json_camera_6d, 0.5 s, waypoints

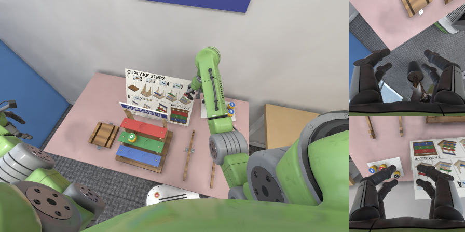R 122 -97 763, 1 41 91, -96 -25 12, 43, tips 18 -30 147, 18 30 146, -18 30 147, -18 -30 146. L -616 64 605, 0 47 88, 67 65 -35, 71, tips 18 44 146, 18 -43 147, -18 -44 147, -18 44 146. Base. Camera 897, 0 -48 -88
{"right": {"position": [0.122, -0.097, 0.763], "rotation": [-0.278, 0.879, -0.387, -0.960, -0.249, 0.124], "gripper": 0.043, "thumb": [0.018, -0.030, 0.147], "index": [0.018, 0.030, 0.146], "middle": [-0.018, 0.030, 0.147], "ring": [-0.018, -0.030, 0.146]}, "left": {"position": [-0.616, 0.064, 0.605], "rotation": [0.742, -0.591, 0.317, 0.671, 0.652, -0.353], "gripper": 0.071, "thumb": [0.018, 0.044, 0.146], "index": [0.018, -0.043, 0.147], "middle": [-0.018, -0.044, 0.147], "ring": [-0.018, 0.044, 0.146]}, "base": [0.000, 0.000, 0.000]}

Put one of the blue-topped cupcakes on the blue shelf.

{"right": {"position": [0.293, -0.113, 0.855], "rotation": [-0.279, 0.882, -0.379, -0.960, -0.248, 0.128], "gripper": 0.043, "thumb": [0.018, -0.029, 0.147], "index": [0.018, 0.029, 0.146], "middle": [-0.018, 0.029, 0.147], "ring": [-0.018, -0.029, 0.146]}, "left": {"position": [-0.615, 0.064, 0.605], "rotation": [0.742, -0.591, 0.318, 0.671, 0.652, -0.353], "gripper": 0.072, "thumb": [0.018, 0.044, 0.146], "index": [0.018, -0.044, 0.147], "middle": [-0.018, -0.044, 0.147], "ring": [-0.018, 0.044, 0.146]}, "base": [0.000, 0.000, 0.000]}
